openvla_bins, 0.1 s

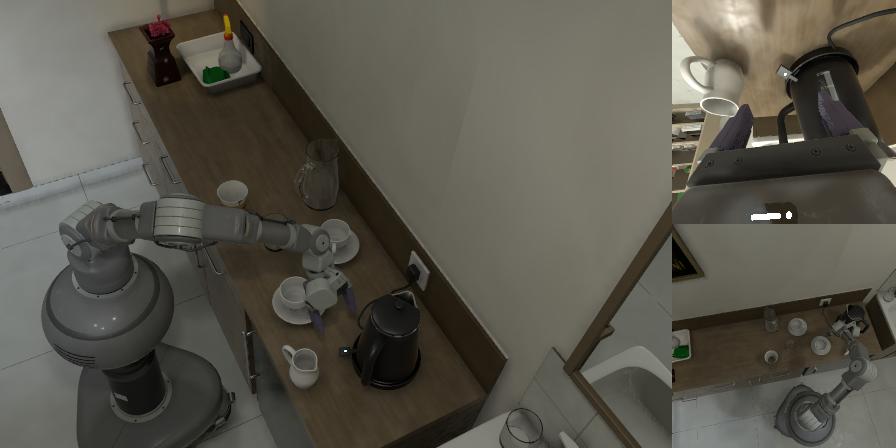R -1 231 1630, 25 86 44, 78 -45 44, 91. Camera 1530, 6 -65 -76

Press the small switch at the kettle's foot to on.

125 115 121 129 127 128 255
